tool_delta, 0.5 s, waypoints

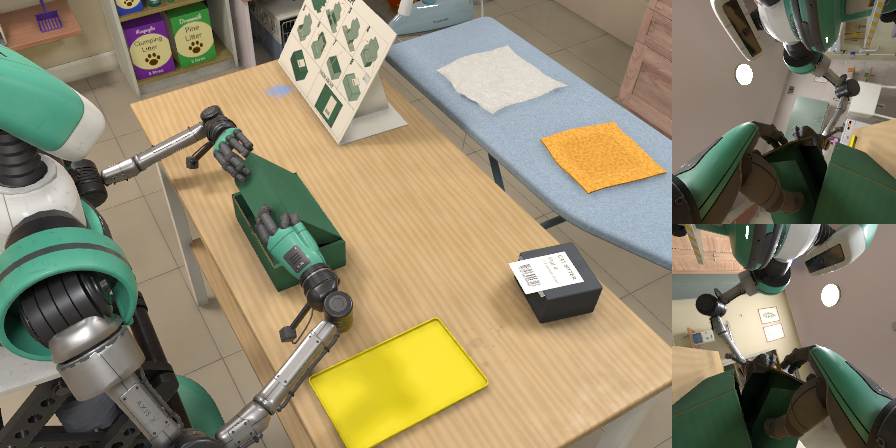R -126 893 870, -13 32 94, -67 -73 16, 75, tips 13 1 124, 24 91 125, 6 91 125, -10 40 65, -22 40 60. L -198 896 1022, 70 30 -65, 25 75 62, 72, tips 15 -3 124, 24 -90 125, 6 -91 125, -10 -41 65, -22 -39 59. Base. Camera 1026, -2 71 70, 100 3 0

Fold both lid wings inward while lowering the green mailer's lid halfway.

R502499503500498497496t501504500i500500500m501500500r500500501l500500500 L504503503500500503497t500499500i500500500m500502500r500500500l501500499 B500500500
